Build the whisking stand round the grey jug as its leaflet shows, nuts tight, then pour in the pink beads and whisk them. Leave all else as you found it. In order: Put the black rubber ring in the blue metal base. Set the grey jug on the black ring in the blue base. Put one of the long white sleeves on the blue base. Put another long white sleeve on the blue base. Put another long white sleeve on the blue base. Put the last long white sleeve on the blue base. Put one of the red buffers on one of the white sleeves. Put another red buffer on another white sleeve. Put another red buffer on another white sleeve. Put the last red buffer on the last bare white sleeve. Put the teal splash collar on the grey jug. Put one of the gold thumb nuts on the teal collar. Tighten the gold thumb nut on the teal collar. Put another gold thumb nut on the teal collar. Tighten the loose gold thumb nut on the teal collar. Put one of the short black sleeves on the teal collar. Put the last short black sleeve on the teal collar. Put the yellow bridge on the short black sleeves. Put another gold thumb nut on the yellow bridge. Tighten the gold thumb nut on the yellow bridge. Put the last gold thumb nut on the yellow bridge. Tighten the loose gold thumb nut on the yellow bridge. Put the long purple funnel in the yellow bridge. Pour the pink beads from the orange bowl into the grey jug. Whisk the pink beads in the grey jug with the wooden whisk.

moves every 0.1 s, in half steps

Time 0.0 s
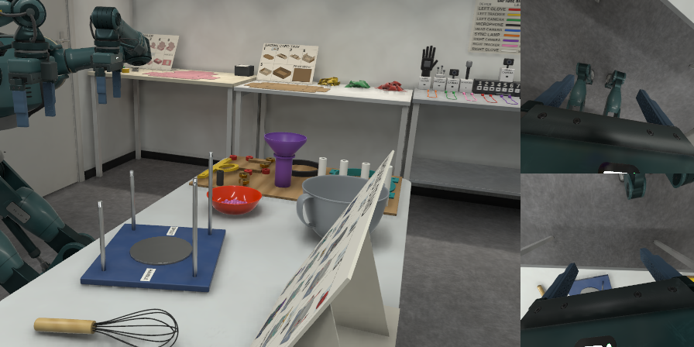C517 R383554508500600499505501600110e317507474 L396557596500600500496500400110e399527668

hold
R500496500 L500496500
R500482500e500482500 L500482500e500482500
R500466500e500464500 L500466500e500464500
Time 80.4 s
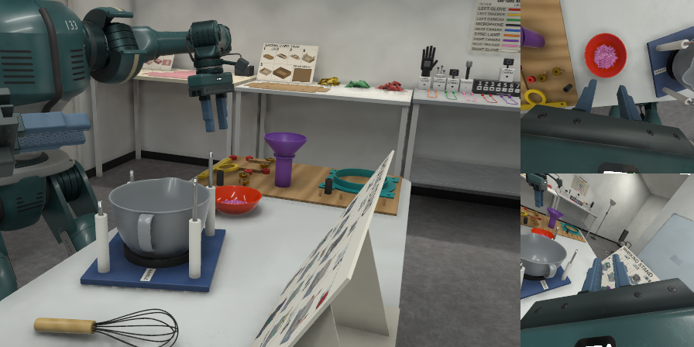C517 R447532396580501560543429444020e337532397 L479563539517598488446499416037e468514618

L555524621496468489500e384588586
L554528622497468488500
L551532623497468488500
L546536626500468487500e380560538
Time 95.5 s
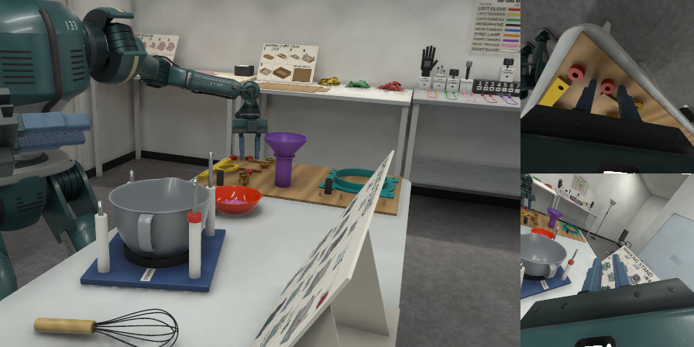C517 R447532396580501560543429444020e337532397 L496607637504598480598500521037e420540637

hold
hold
L501500498500500500463
hold
L500500500
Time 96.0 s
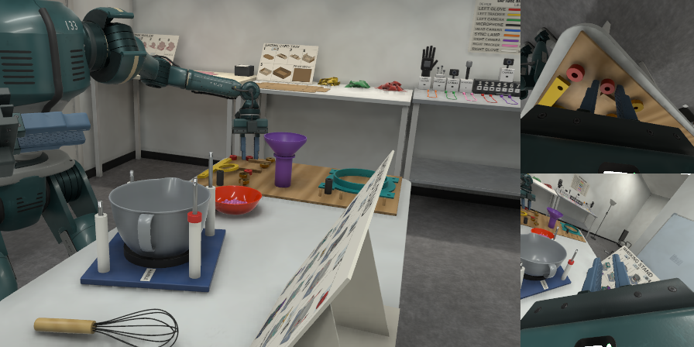C517 R447532396580501560543429444020e337532397 L496607637504598480598500522024e420540637

hold
hold
hold
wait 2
L500480500
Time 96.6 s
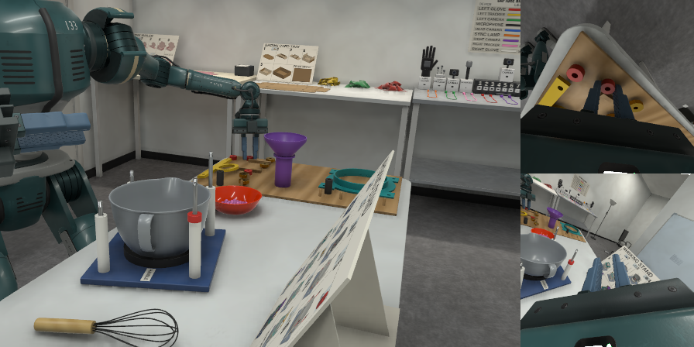C517 R447532396580501560543429444020e337532397 L496607637504598480598500522022e420540637

L499462494
L499452472500502500500
L499454444500504500500e493494502
L498454412500508500500e494498501
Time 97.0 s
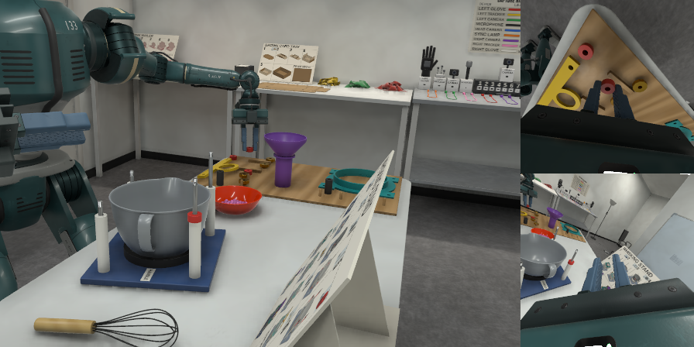C517 R447532396580501560543429444020e337532397 L496597629504598480598500520022e418538638

L496456388499510502500e502494501
L492460374499512502500e512492501
L489462367497514500500e520496500
L486466368497516500500e528496499
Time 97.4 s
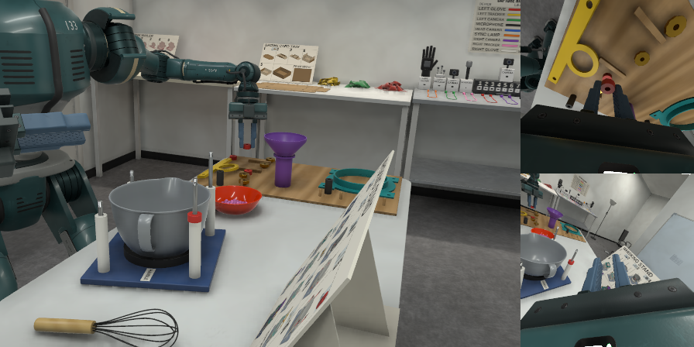C517 R447532396580501560543429444020e337532397 L494589602502598480599500511022e420537638

L484470368499516502500e542492497
L479470367500516500500e555486493
L479472367500516500500e566482492
L476474368497516500500e579476484
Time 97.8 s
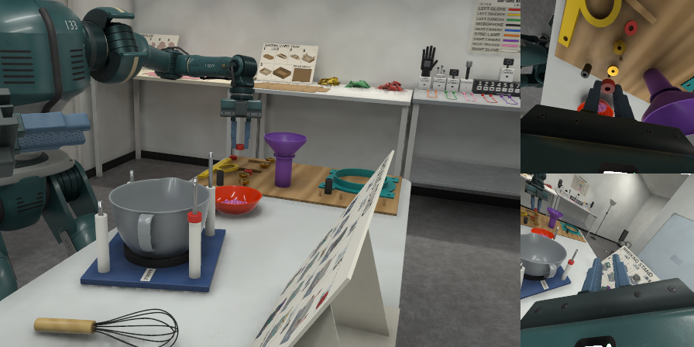C517 R447532396580501560543429444020e337532397 L489583574500598480600500499022e431534637

L475474366497518500500e590472477
L471474369497518500500
L470474370499518502500
L467476371500518500500
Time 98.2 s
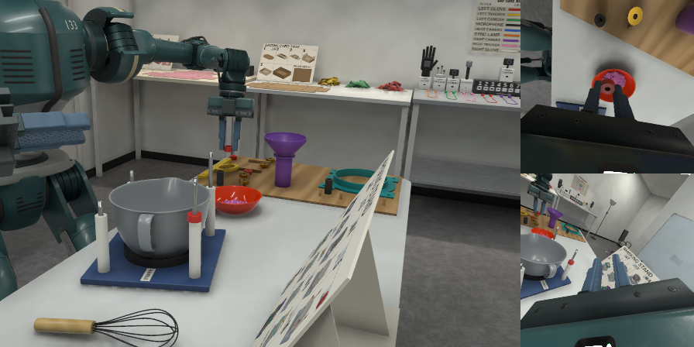C517 R447532396580501560543429444020e337532397 L482577547497598480599500486022e452525630

L464478371500518500500
L461478369497518500500
L461478369497518500500e598428386
L461478371497516500500e583430372
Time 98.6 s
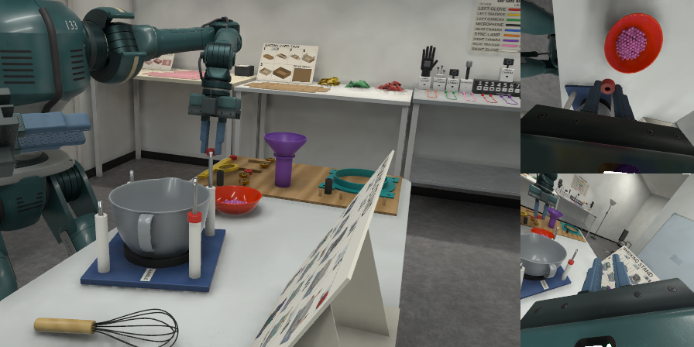C517 R447532396580501560543429444020e337532397 L473573520495598480596500473022e474510609

L458478372499516502500e568436361
L456478372497516500500
L454480371498516499500
L451482371498516499500
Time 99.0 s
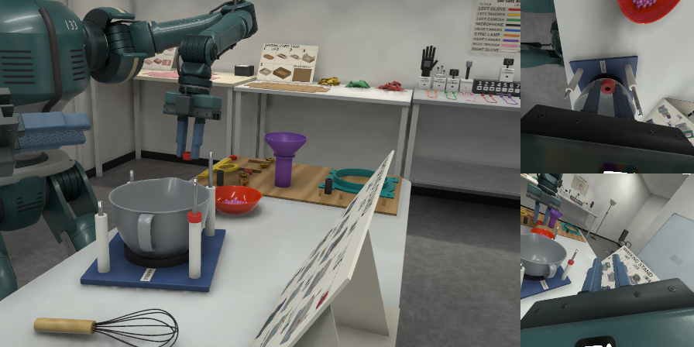C517 R447532396580501560543429444020e337532397 L463569493493598481593500462022e486499579

L448484372497516500500e507474356
L444484374497516500500e494478361
L443486375497514500500e483488365
L440488376497512500500e472498367
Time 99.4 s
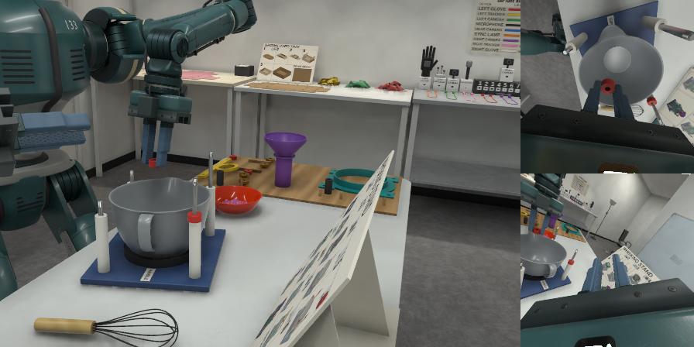C517 R447532396580501560543429444020e337532397 L450566468490598482588500452022e485495549

L439492377499512502500e461502371
L439500385499510502500
L444506398497508500500
L456516425
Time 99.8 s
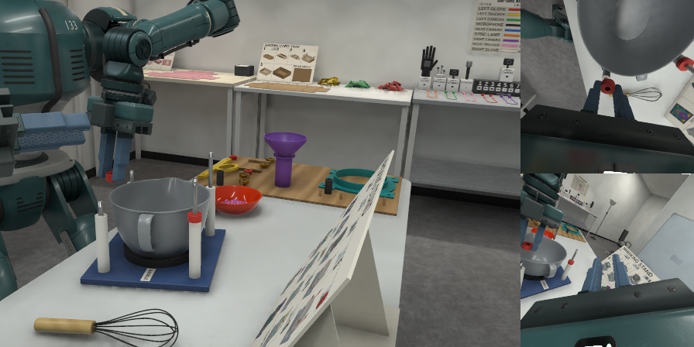C517 R447532396580501560543429444020e337532397 L437567446488598483584501446022e476496525

L473520453
L490516477
hold
hold
hold
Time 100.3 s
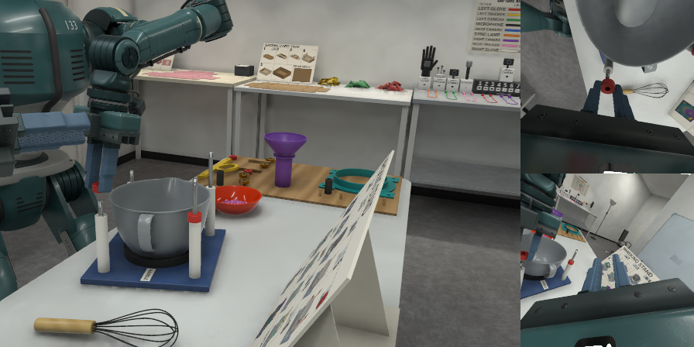C517 R447532396580501560543429444020e337532397 L435569442489598482584500446022e473499519

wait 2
L500504500
L498506499
L498510499501500498500
L498510499
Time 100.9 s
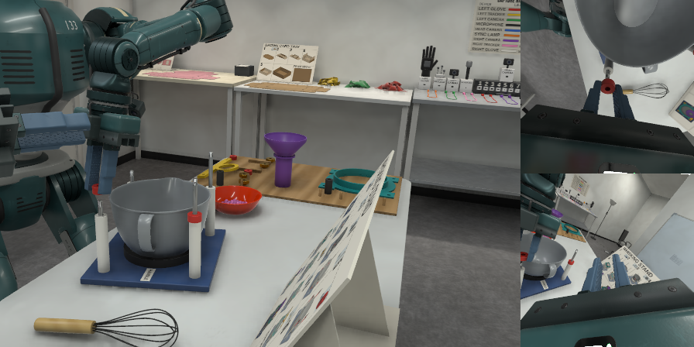C517 R447532396580501560543429444020e337532397 L434570441489598482584500446022e472499518

L499510502
L499508502
L500510500
L500510500
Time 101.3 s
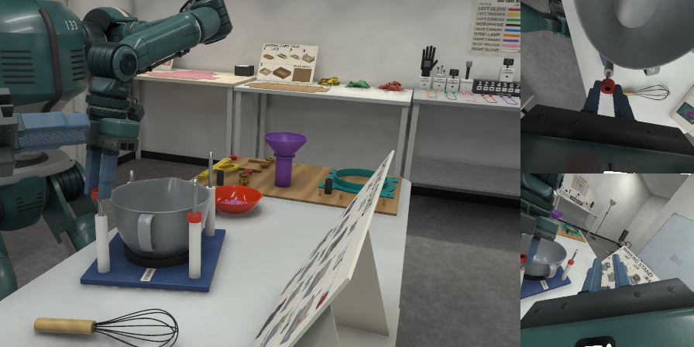C517 R447532396580501560543429444020e337532397 L434572442489598482584500446022e472500518

L500510500
L500510500
L500512500
L500512500
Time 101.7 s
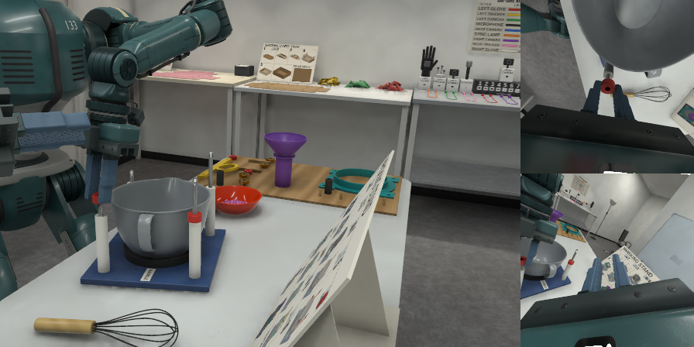C517 R447532396580501560543429444020e337532397 L434574442489598482584500446022e472501517

L501514498
L500510500
L500510500
L500512500
